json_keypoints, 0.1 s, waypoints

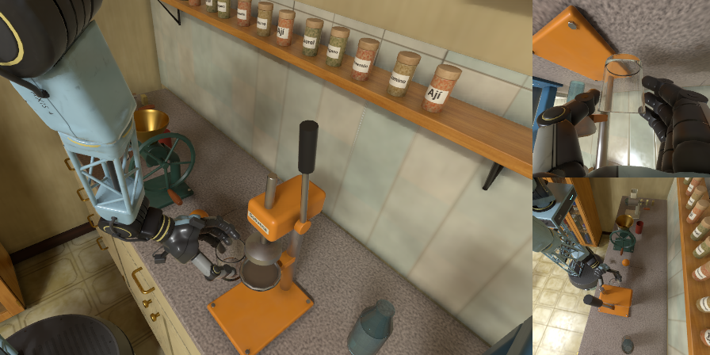R 566 -352 121, 67 -38 -64, 49 87 0, 71, tips 0 -47 176, 30 42 178, 0 48 178, -30 45 178. Camera 277 -760 799, 54 55 -64, 76 -64 9
{"arm": {"points": [485.6, -306.7, 197.3, 543.2, -392.2, 120.6, 588.5, -312.6, 120.6], "thumb": [0.0, -46.8, 175.7], "index": [30.3, 41.5, 177.7], "middle": [0.0, 48.0, 177.9], "ring": [-30.3, 45.2, 178.1]}}

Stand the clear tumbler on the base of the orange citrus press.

{"arm": {"points": [485.5, -324.0, 194.4, 545.6, -403.7, 117.3, 584.1, -337.1, 117.0], "thumb": [0.0, -32.5, 173.8], "index": [30.3, 36.0, 176.9], "middle": [0.0, 39.7, 177.0], "ring": [-30.3, 34.8, 177.0]}}
